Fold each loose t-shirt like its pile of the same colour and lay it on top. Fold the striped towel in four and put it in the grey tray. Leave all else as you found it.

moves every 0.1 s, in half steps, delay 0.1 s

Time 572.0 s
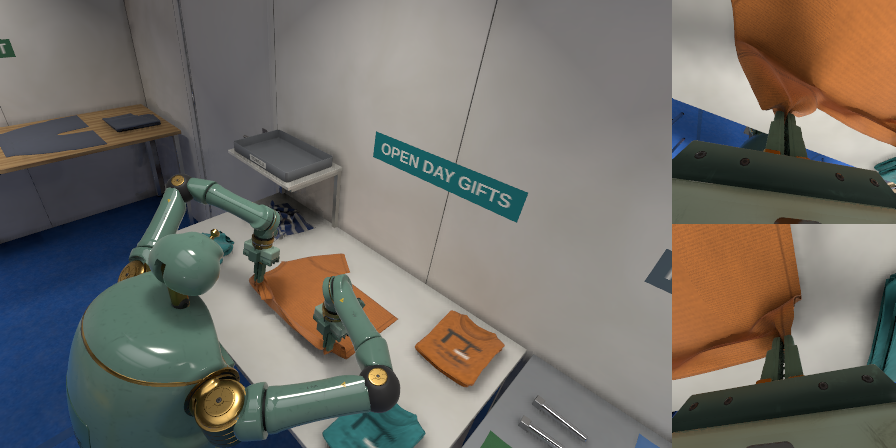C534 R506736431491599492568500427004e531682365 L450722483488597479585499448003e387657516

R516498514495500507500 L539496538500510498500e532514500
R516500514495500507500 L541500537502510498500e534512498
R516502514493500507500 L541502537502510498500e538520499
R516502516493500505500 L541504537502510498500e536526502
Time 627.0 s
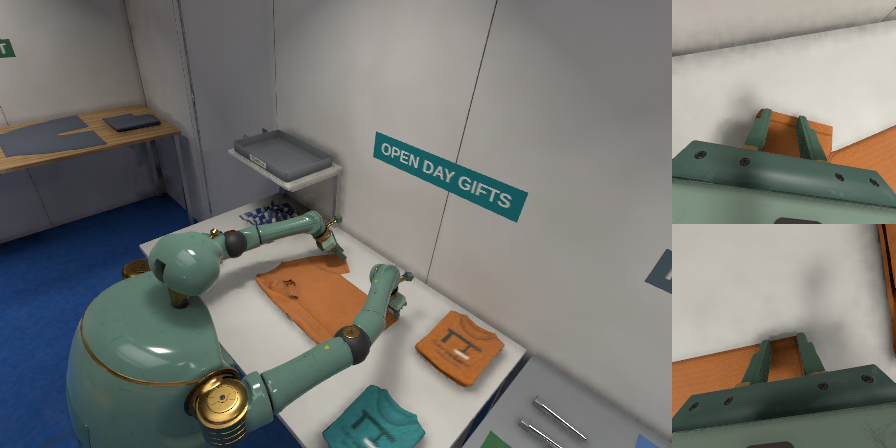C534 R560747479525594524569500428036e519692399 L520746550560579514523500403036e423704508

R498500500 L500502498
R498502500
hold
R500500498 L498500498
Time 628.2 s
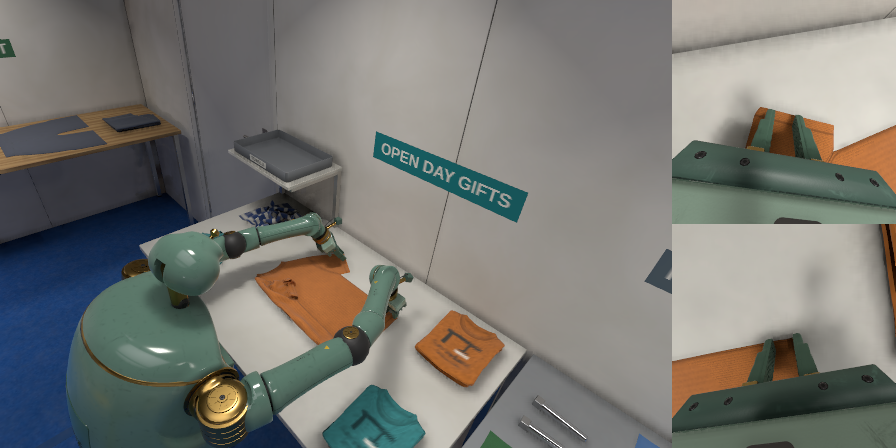C534 R560748479525594524569500428026e519692399 L520748550560579515523501403026e423705508

R495504505
hold
hold
hold
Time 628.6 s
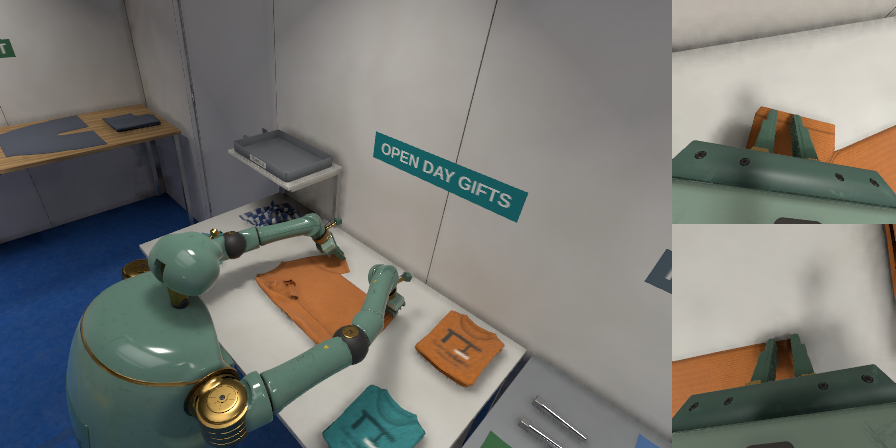C534 R560748480526594524569500427020e519692399 L520748550560579515523501403020e423705508

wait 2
R496502500500500502495
R494502503
R495504505500500500491
R495504505
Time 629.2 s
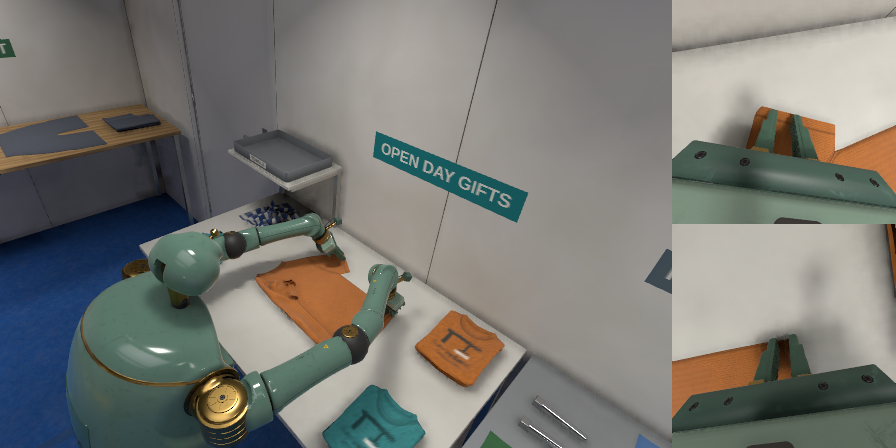C534 R559748480525594524569500427010e519692400 L520748550560579515523501403020e423705508

R494502503500500500497
R494504503 L500500500
R495504505
R495502505
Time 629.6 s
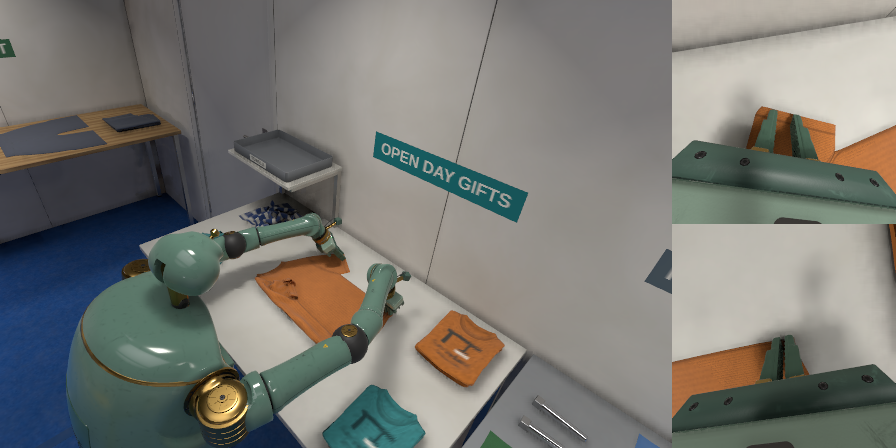C534 R559748481526594524568500427005e518692400 L520748550560579515523501403020e423705508

R494504503
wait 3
R498502500
hold
hold
L502496500498492500505
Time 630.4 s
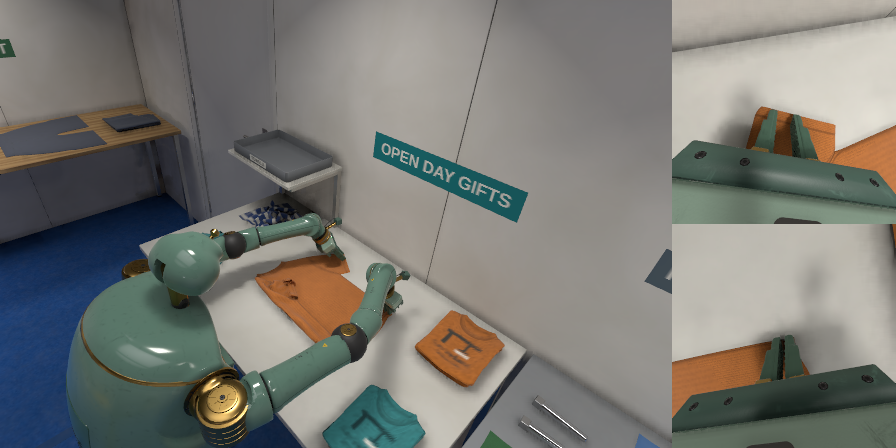C534 R558748482526594524568500427005e518692401 L520748550560579515523501403020e423705508

L502494500498482500511
L502494498500478502500
L500494498500478502505e499490504
L498496498498478502500
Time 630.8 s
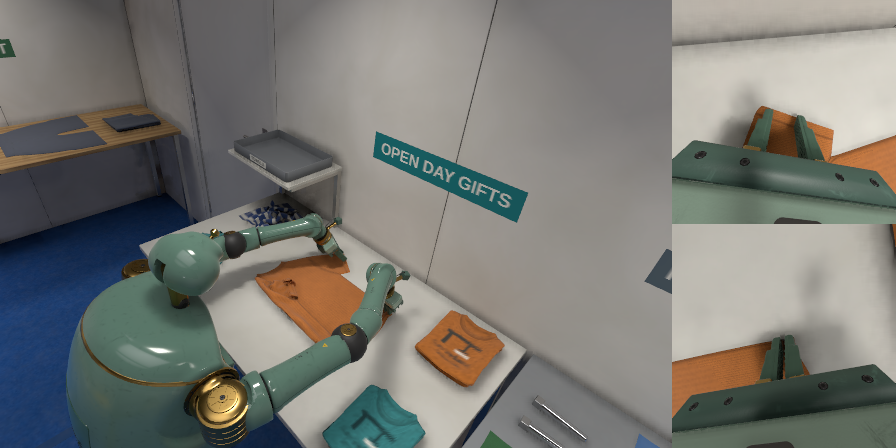C534 R558748482526594524568500427005e518692401 L520748550558579520533500406031e423705508

L498496500498480500500
L500496498500488500500
hold
hold
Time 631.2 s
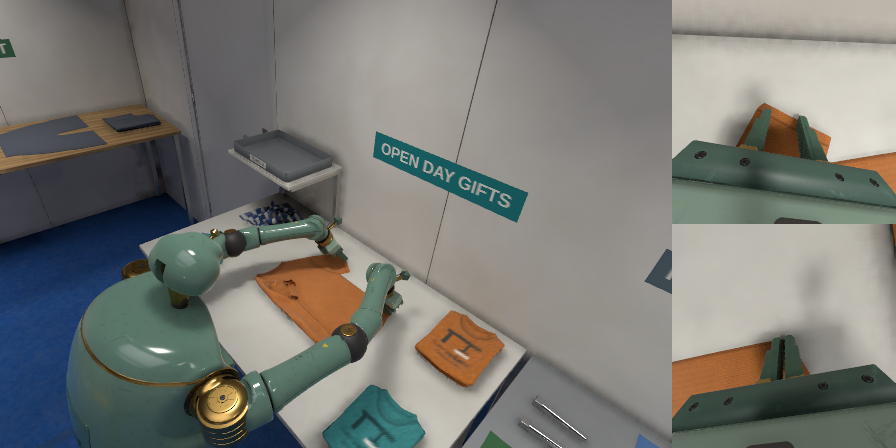C534 R558748482526594524568500427005e518692401 L520747549554580527546500411036e423703509

hold
L500500500
L500502500
hold
L498502500
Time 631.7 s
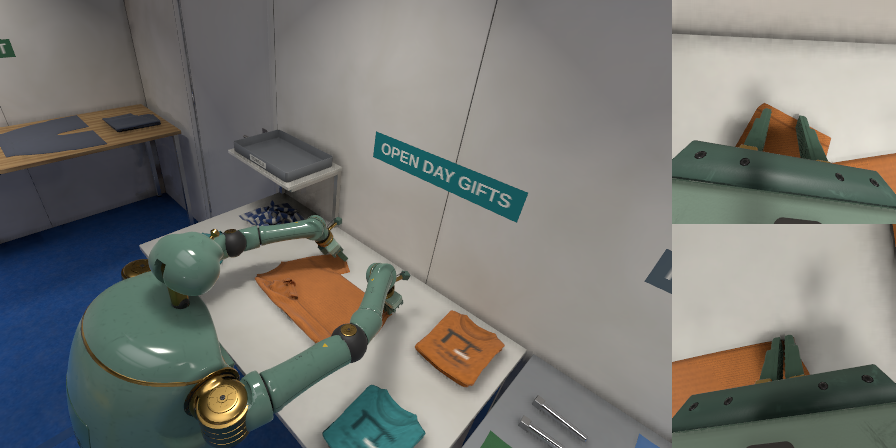C534 R558748482526594524568500427005e518692401 L520747549554580527546500411036e423703509

L498502500
L500502500
L500502498
L500502498
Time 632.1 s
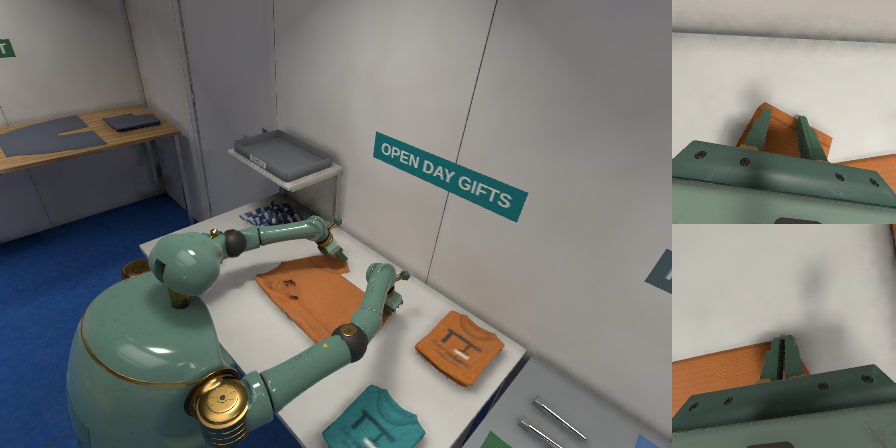C534 R558748482526594524568500427005e518692401 L520748550554580527546500411036e423704509

L498502500
L500502500
L500502500
L500502500
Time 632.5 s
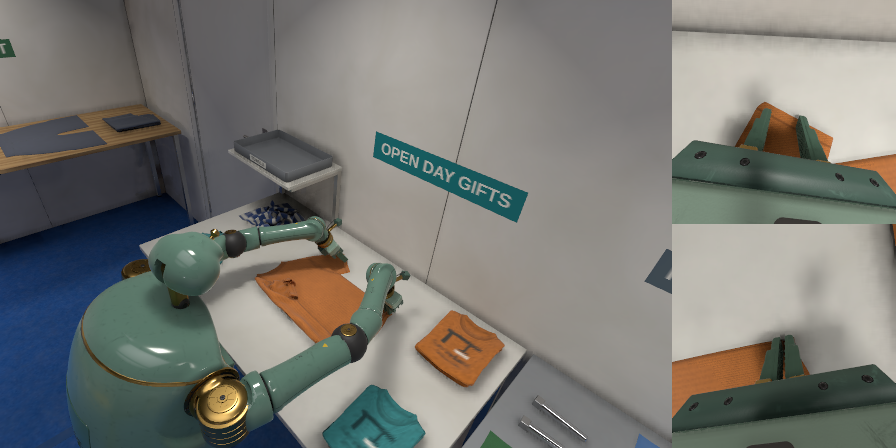C534 R558748482526594524568500427005e518692401 L520748549554580527546500411036e423704508

L498502498500500500495
L500502498
L500502500
L500502500
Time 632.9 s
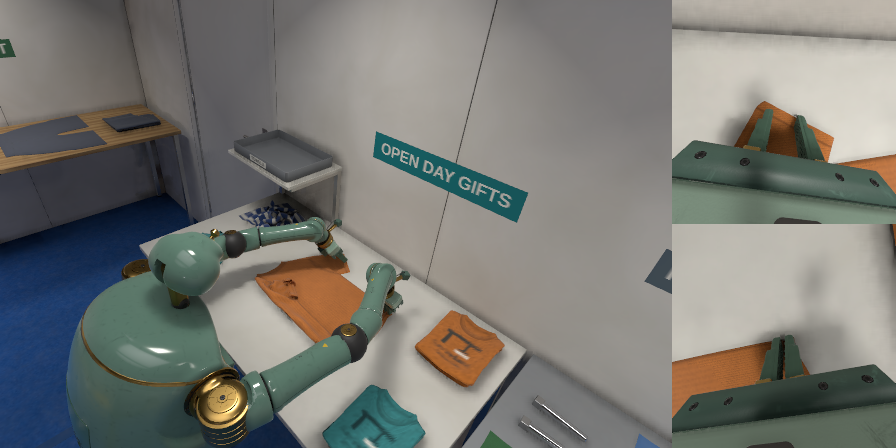C534 R558748482526594524568500427005e518692401 L520749549554580527546500411031e423704508

L498502500500500500494
L498502500
L500502498
L500502498
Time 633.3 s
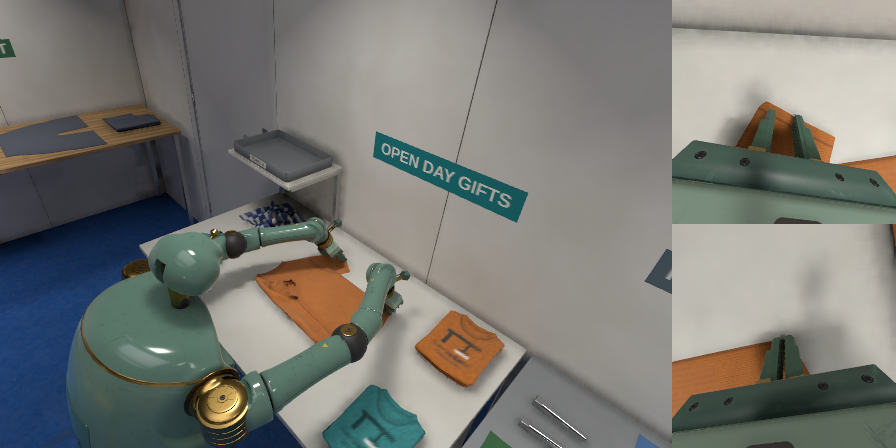C534 R558748482526594524568500427005e518692401 L520750549554580527546500411025e423704508

L500504500500500500495
hold
hold
hold
L500506500500500500495
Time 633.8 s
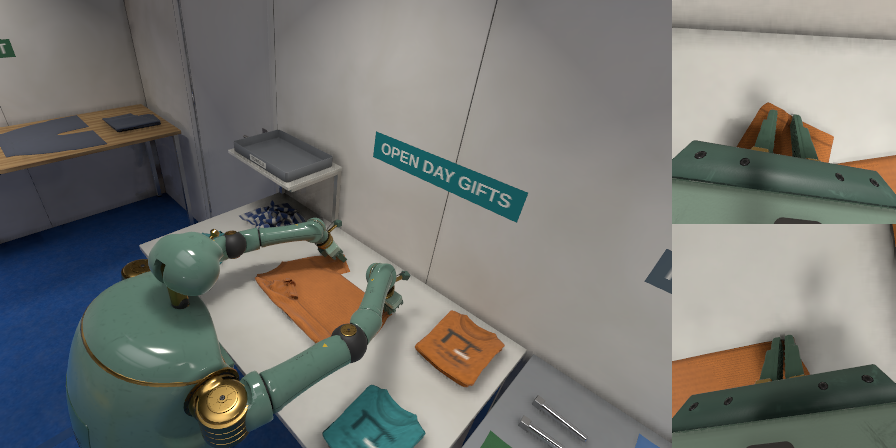C534 R558748481526594524568500427005e518693401 L520750549554580527546500411020e423705508

hold
hold
L500504500
L500504500498500502495
hold
